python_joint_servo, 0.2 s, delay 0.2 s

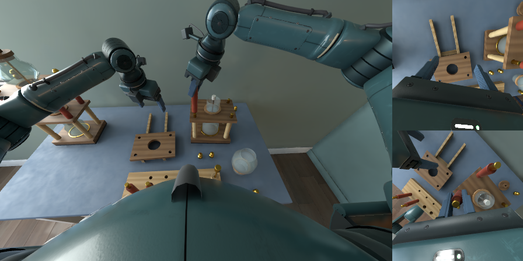R joints 100 26 -87 95 95 -77 14, 493 -16 281, 20 29 -94, 83 -56 0, 21. L joints 76 38 -68 101 72 -93 38, 515 148 203, 24 -9 -97, -34 -94 0, 84. Torso joints 329. Base. Head -3 50. Camera 106 -4 532, 64 -3 -77, -5 -100 0
right.servo_j([1.748, 0.461, -1.511, 1.667, 1.655, -1.345, 0.244])
right.gripper.move(0.021)
left.servo_j([1.319, 0.667, -1.178, 1.762, 1.253, -1.627, 0.659])
left.gripper.move(0.084)
torso.move(0.329)
base.move(0.000, 0.000, 0.000)
head.move(-0.051, 0.873)

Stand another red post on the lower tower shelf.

right.servo_j([1.729, 0.465, -1.520, 1.678, 1.635, -1.329, 0.248])
right.gripper.move(0.017)
